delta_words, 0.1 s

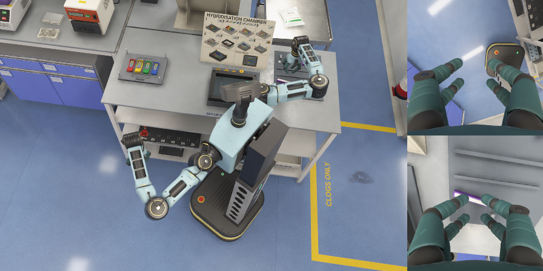R 552 1549 1309, -1 100 0, 100 1 3, 17, tips 19 -17 131, 19 17 131, -19 17 131, -19 -17 131. L -266 1498 677, 0 100 0, 63 0 78, 38, tips 19 27 131, 19 -27 131, -19 -27 131, -19 27 131. Base. Camera 1660, 2 88 48, 100 -3 0

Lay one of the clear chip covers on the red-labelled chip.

R right 44 down 4 away 45 ccw 1 tipright 1 open 1t500500500i500500500m500500500r500500500 L right 0 tipaway 0 close 1i500499500m500499500r500500500
